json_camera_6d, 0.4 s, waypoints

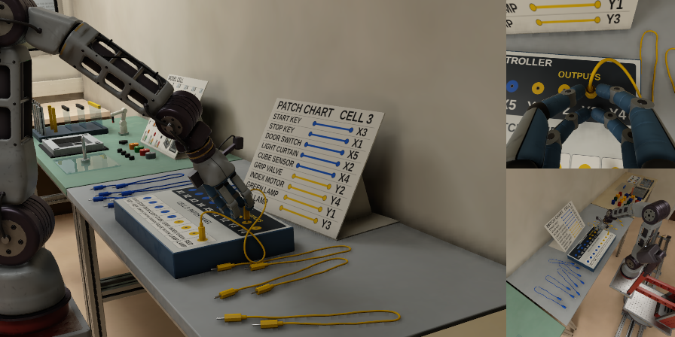R -33 87 1438, 46 77 45, 53 17 -83, 13, tips 18 -14 147, 18 15 147, -18 8 146, -18 -8 146. Base. Camera 510, -6 -97 -23
{"arm": {"position": [-0.033, 0.087, 1.438], "rotation": [0.716, -0.617, 0.326, 0.528, 0.173, -0.832], "gripper": 0.013, "thumb": [0.018, -0.014, 0.147], "index": [0.018, 0.015, 0.147], "middle": [-0.018, 0.008, 0.146], "ring": [-0.018, -0.008, 0.146]}, "base": [0.000, 0.000, 0.000]}

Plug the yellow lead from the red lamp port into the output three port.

{"arm": {"position": [-0.032, 0.082, 1.436], "rotation": [0.730, -0.595, 0.336, 0.521, 0.166, -0.837], "gripper": 0.013, "thumb": [0.018, -0.015, 0.147], "index": [0.018, 0.015, 0.147], "middle": [-0.018, 0.014, 0.146], "ring": [-0.018, -0.014, 0.146]}, "base": [0.000, 0.000, 0.000]}
